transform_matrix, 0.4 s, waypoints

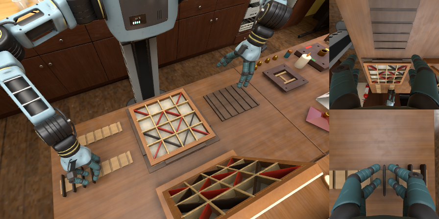R 550 -412 40, 39 0 -92, 0 -100 0, 15, tips 19 -15 131, 19 16 131, -19 16 131, -19 -15 131. L 448 231 172, 0 -30 -95, 100 0 0, 112, tips 19 66 131, 19 -66 131, -19 -66 131, -19 66 131. Base. Camera 767 -214 622, -51 22 -83, 42 91 -1
right matrix: 0.923 -0.004 0.385 0.550 -0.003 -1.000 -0.004 -0.412 0.385 0.003 -0.923 0.040; gripper: 0.015; thumb: 0.019 -0.015 0.131; index: 0.019 0.016 0.131; middle: -0.019 0.016 0.131; ring: -0.019 -0.015 0.131
left matrix: 0.004 1.000 -0.001 0.448 0.955 -0.004 -0.298 0.231 -0.298 0.000 -0.955 0.172; gripper: 0.112; thumb: 0.019 0.066 0.131; index: 0.019 -0.066 0.131; middle: -0.019 -0.066 0.131; ring: -0.019 0.066 0.131
base: 0.000 0.000 0.000

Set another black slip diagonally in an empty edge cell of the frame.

right matrix: 0.922 -0.003 0.386 0.551 -0.002 -1.000 -0.004 -0.412 0.386 0.003 -0.922 0.032; thumb: 0.019 -0.016 0.131; middle: -0.019 0.016 0.132
left matrix: 0.004 1.000 -0.001 0.448 0.954 -0.004 -0.298 0.231 -0.298 0.000 -0.954 0.172
